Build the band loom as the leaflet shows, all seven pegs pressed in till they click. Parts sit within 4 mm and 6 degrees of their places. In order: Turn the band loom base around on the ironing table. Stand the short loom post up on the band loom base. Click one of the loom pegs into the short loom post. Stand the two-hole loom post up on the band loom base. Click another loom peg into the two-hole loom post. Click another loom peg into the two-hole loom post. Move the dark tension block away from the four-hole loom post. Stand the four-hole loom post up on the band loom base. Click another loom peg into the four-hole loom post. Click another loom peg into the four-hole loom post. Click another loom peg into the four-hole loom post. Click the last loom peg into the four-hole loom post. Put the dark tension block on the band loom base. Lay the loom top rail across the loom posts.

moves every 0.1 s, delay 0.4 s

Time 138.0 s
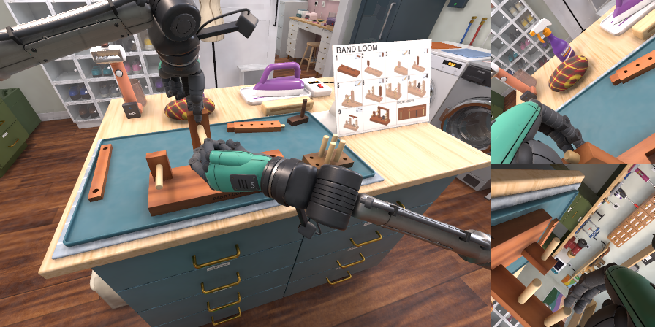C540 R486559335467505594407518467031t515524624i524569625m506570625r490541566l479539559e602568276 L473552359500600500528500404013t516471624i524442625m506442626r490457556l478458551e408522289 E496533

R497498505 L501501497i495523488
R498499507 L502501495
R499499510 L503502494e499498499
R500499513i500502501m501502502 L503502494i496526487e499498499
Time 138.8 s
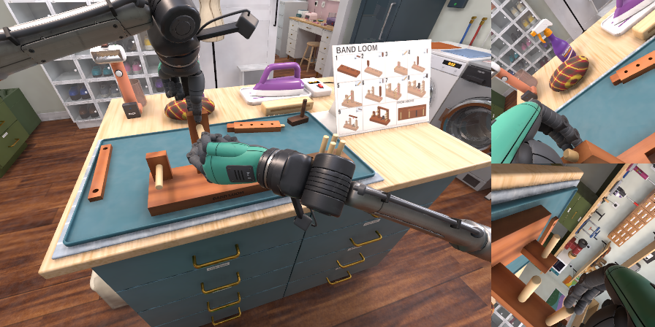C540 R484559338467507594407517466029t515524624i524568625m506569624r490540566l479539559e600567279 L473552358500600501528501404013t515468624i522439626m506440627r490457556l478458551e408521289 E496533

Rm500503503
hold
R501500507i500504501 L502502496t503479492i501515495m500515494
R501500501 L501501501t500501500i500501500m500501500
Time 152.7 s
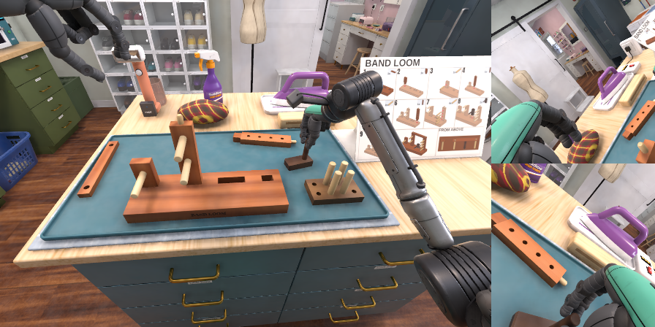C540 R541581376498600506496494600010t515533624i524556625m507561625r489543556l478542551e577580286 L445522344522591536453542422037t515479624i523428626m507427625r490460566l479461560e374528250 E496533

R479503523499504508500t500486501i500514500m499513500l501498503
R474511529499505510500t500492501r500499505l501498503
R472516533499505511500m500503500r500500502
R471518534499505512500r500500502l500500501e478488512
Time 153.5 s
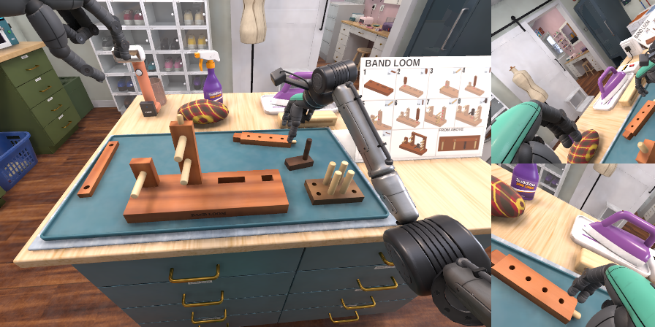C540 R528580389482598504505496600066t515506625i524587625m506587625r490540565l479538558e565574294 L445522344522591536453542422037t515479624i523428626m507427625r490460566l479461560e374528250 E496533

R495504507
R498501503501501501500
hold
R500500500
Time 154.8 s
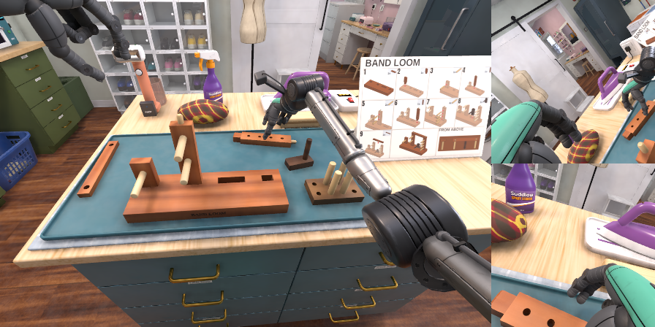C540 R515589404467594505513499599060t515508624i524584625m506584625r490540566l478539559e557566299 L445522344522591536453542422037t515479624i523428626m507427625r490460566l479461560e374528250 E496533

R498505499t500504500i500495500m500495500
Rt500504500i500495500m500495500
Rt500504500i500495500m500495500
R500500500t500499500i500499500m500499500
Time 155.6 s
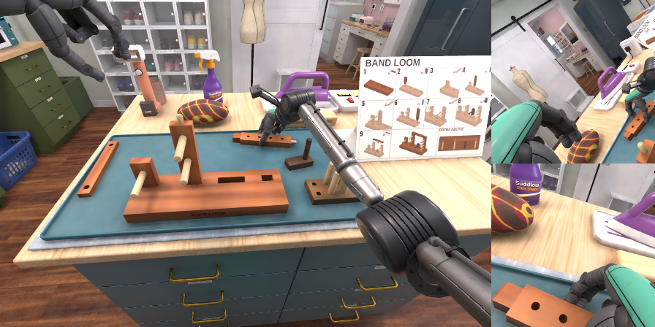C540 R513596404466594505513499599042t515516624i524573626m506573625r490540566l478539559e555568298 L445522344522591536453542422037t515479624i523428626m507427625r490460566l479461560e374528250 E496533

R500494500t502526494i499486497m499487496r500500497l501501498 L497510507499506502500
R499488499501499500500l501501498 L494519513497511503500
R498483496502498499500r500500497l500501498 L491527519496516504500
R496476490505495496500i498487497r500500497l500500498 L489535525496521505500
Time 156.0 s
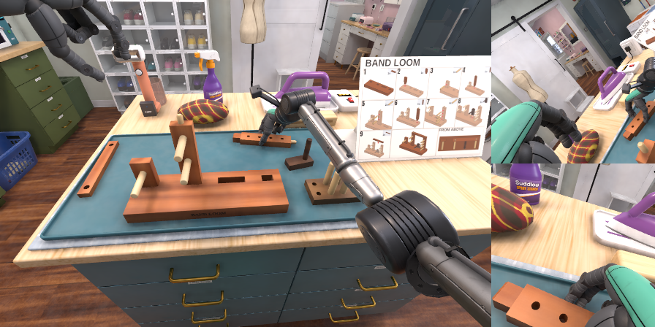C540 R513597404466594505513499599038t515519624i524572625m507573625r490540564l479539557e555568299 L445522344522591536453542423037t515479624i523428626m507427625r490460566l479461560e374528250 E496533

R492470483508492493500e515504496 L488539529496524507500
R488466475510488490500r500501497l500501498e519505495 L488541530495525507500
R485464469513485488500 L489540529495525507500
R484464466514484488500 L489538526496523507500
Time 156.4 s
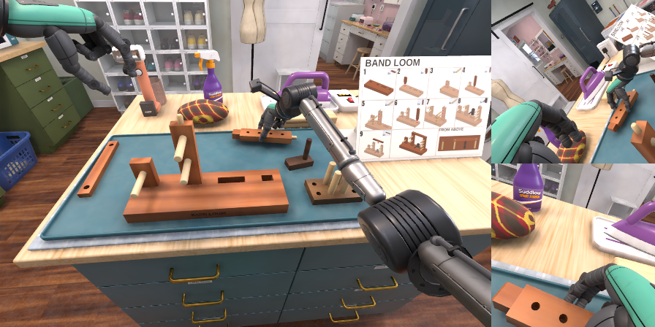C540 R512591403467594507511496599038t515518624i524572625m506572625r490540561l479540554e556567299 L442532350523593527436536432037t515479624i523428626m507427625r490460566l479461560e376531254 E496533

R483463465514483487500r500501499l500501499 L490532523497519506500
R483463464515483487500 L493523516498514504500
R484464464515483487500 L495514510499509503500
R485467467513484488500r500501499l500500499 L496507505500504502500
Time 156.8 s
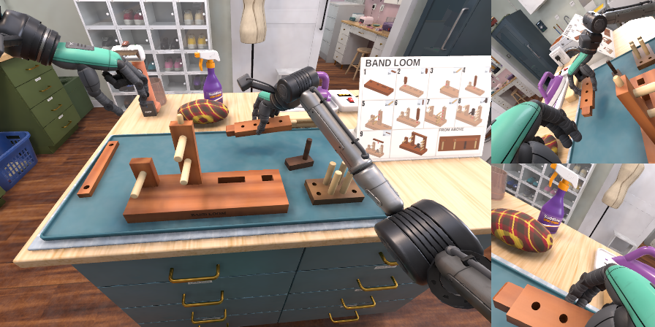C540 R507576392480596519490479597038t515518624i523572625m506572625r490541558l478541552e563570296 L437550363521597511412524458037t515479624i523428626m507427625r490460566l479461560e385535270 E496533

R487471472512486489500
R490478480509490492500 L499500500500500501500
R494486487505494495500
R497493493502496498500 L500500501
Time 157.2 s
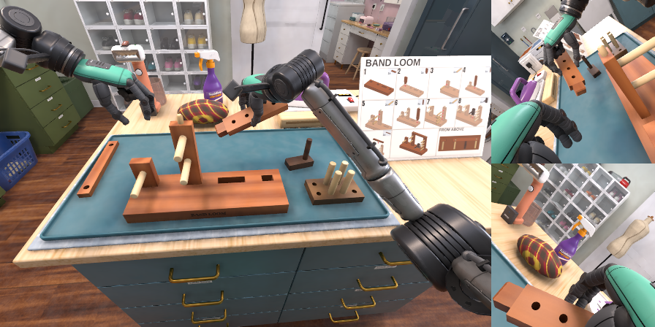C540 R500561377492593537461463585038t515518624i523572625m506572625r490541557l478542551e569571294 L434559369518598504405518476037t515479624i523428626m507427625r490460566l479461560e397536283 E496533

R499497497501498499500
hold
hold
hold
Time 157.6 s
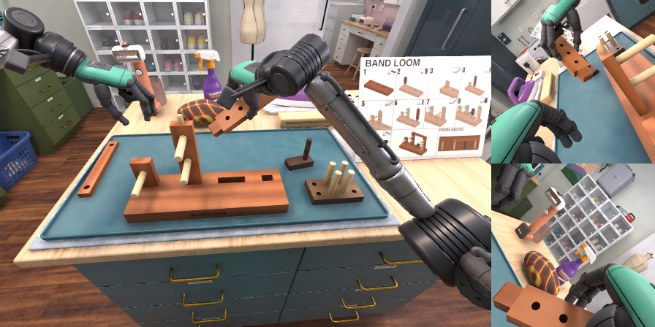C540 R497553370496589546447459574038t515518624i523572625m506572625r490542556l478542551e572569295 L434560369517598504404517476037t515479624i523428626m507427625r490460566l479461560e399536284 E496533

hold
hold
L499500499
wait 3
B499498495
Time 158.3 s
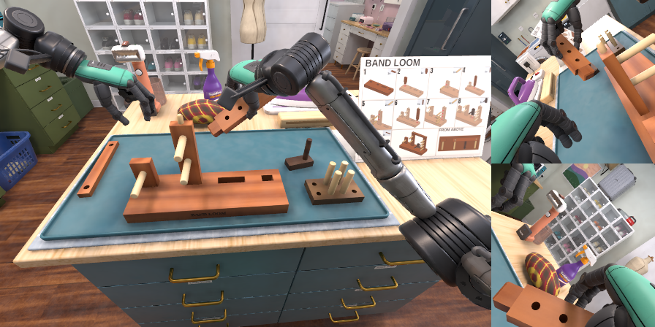C540 R497553370496588547446459573038t515518624i523572625m506572625r490542556l478542551e572569295 L434560369517598504405517476037t515479624i523428626m507427625r490460566l479461560e399535284 E496533

B494491481
B488482463
B484475451
B483474448
B485477454
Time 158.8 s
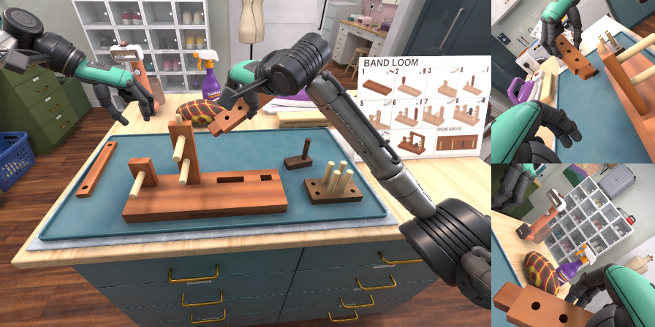C540 R497553369496588546446459573038t515518624i523572625m506572625r490542556l478542551e572569296 L433560369517598504405518476037t515479624i523428626m507427625r490460566l479461560e399536283 E496533

L497500499 B490485468
hold
hold
hold
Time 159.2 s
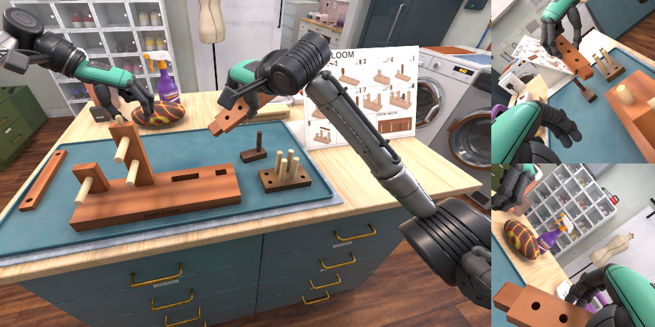C540 R496553370496588547446459573038t515518624i523572625m506572625r490542556l478542551e568568297 L433560369516599504404517476037t515479624i523428626m507427625r490460566l479461560e394536283 E496533

hold
R504498499
hold
hold
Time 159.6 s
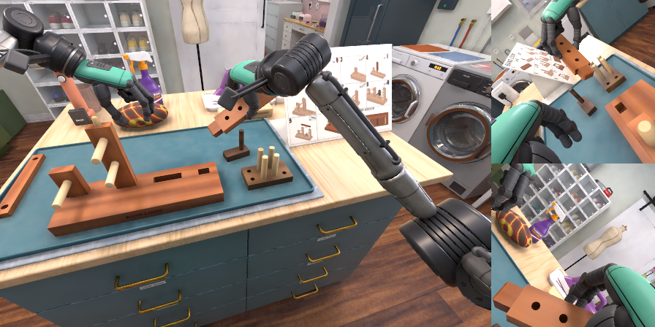C540 R497553369496588547446459573038t515518624i523572625m506572625r490542556l478542551e573569295 L433560369517598504405517476037t515479624i523428626m507427625r490460566l479461560e399536284 E496533

hold
hold
hold
R499500498502498498500
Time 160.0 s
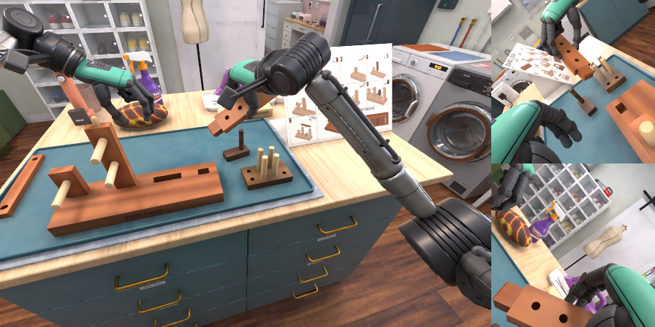C540 R496553370496588547446459573038t515518624i523572625m506572625r490542556l478542551e571568296 L433560369517599504404517476037t515479624i523428626m507427625r490460566l479461560e398536284 E496533

R496502496505495496500
R491505494508491493500m500489497r499501499
R487507492511488490500
R484508489515484488500
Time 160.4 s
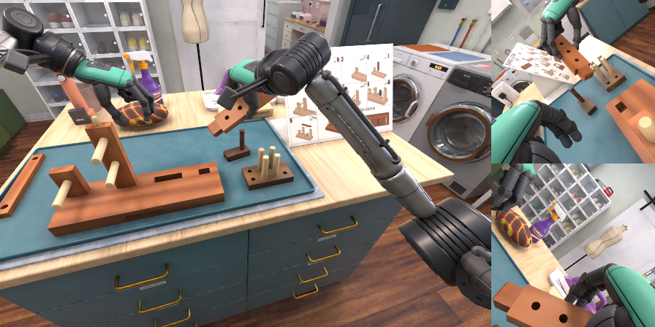C540 R496553370496588547445459573038t515518624i523572625m506572625r490542556l478542551e572568295 L433560369517598504405517476037t515479624i523428626m507427625r490460566l479461560e398536284 E496533

R483510488517481486500
R483512487517481485500
R482512487517481485500
R482511488517480485500
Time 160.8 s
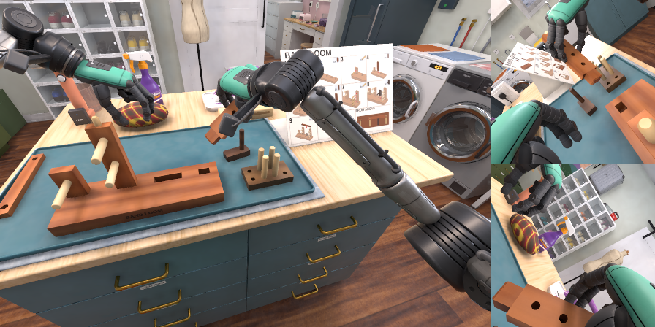C540 R492555367499581558430457558038t515519624i524572625m506572625r490543556l478542551e574569294 L433560369517598504405517476037t515479624i523428626m507427625r490460566l479461560e399536284 E496533

R483511489517480485500
R483511489518481486500
R483511488517481486500
R485510490516482486500
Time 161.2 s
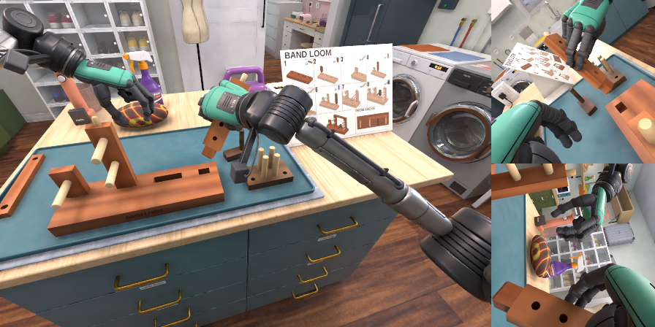C540 R484560362495564577409466523038t515519624i524572625m506572625r489543556l478542551e579570292 L433560369517598504405517476037t515479624i523428626m507427625r490460566l479461560e398536284 E496533

R487509492514485488500
R491507494509489492500
R494504496506493495500
R497501498503496497500
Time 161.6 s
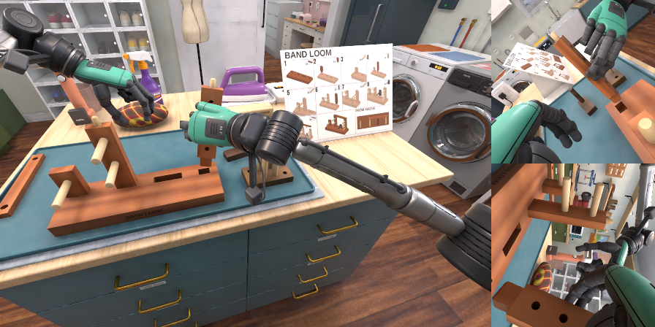C540 R476564358483544588402485488038t515519624i524572625m506572625r489543556l478542551e583567292 L433560369517598504405517476037t515479624i523428626m507427625r490460566l479461560e398536284 E496533

R499500499
hold
hold
hold
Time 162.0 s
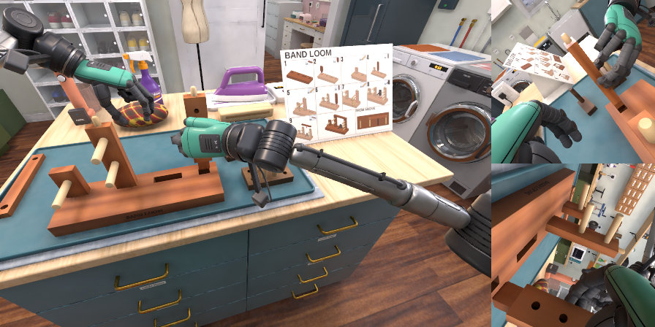C540 R472567356474534590404499473038t515519624i524572625m506572625r489543556l478542551e585563293 L433560369517598504405517476037t515479624i523428626m507427625r490460566l479461560e398536284 E496533

R500500499
R499502499500499500500
R499504499
R500505500
R500505500
R500505500
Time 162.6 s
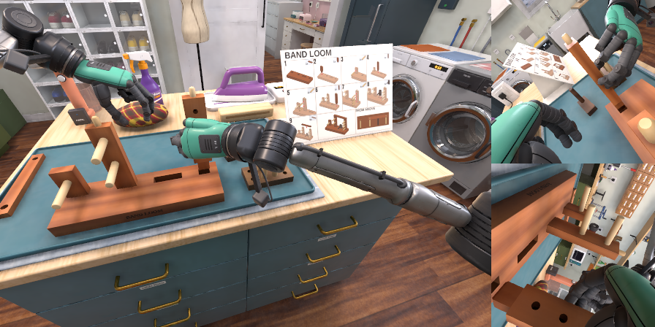C540 R472567356474535590404500472038t515519624i524572625m506572625r489543556l478542551e585563293 L433560369517598504405517476037t515479624i523428626m507427625r490460566l479461560e398536284 E496533

R500505499
R500504499
R500504499
R500504500
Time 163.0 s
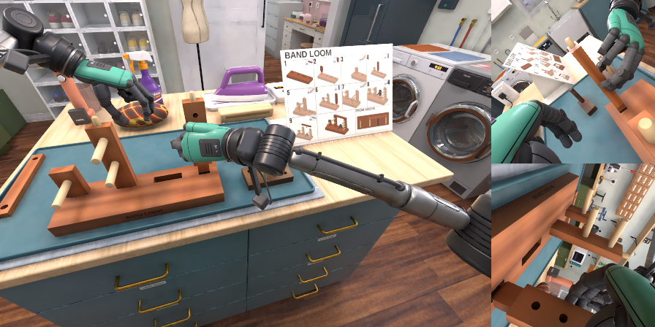C540 R472569356473535590404500471038t515519624i524572625m506572625r489543556l478542551e585563293 L433560369517598504405517476037t515479624i523428626m507427625r490460566l479461560e398536284 E496533

R500504500
R500504500
R500504499
R500504499
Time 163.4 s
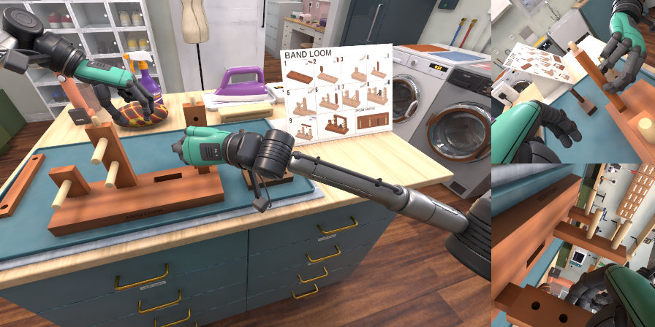C540 R472571356473535590404500471038t515519624i524572625m506572625r489543556l478542551e585565292 L433560369517598504405517476037t515479624i523428626m507427625r490460566l479461560e398536284 E496533

R500504499
R500505500
R500505500
R500504500
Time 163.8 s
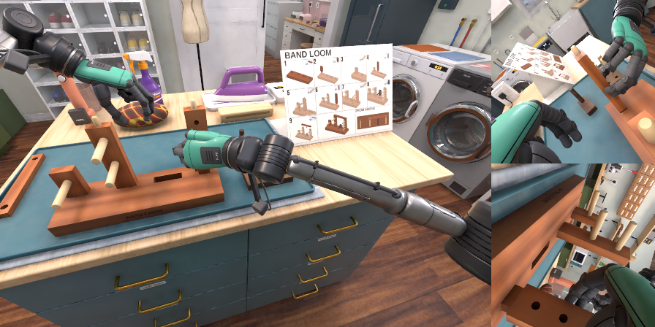C540 R472573356473535590404500471038t515519624i524572625m506572625r489543556l478542551e585566291 L433560369517598504405517476037t515479624i523428626m507427625r490460566l479461560e398536284 E496533

R500504500
R500503499
hold
hold
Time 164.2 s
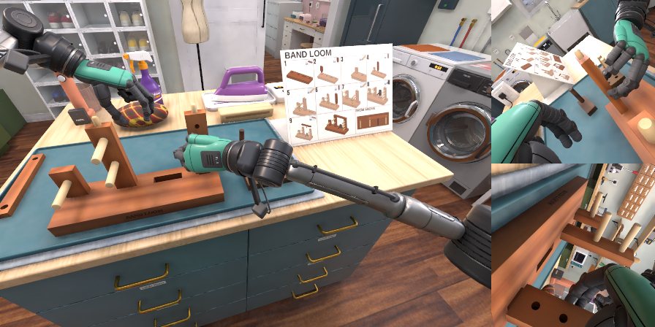C540 R472576356473535590404500471038t515519624i524572625m506572625r489543556l478542551e585567291 L433560369517598504405517476037t515479624i523428626m507427625r490460566l479461560e398536284 E496533

Rt503525494 Lt500501500i500499499
Rt502512498i499494499m500494499 Lt500505500i500495499m500495500
R500501500t500499500i500501500m500500501 Li500495500
Rm500501500
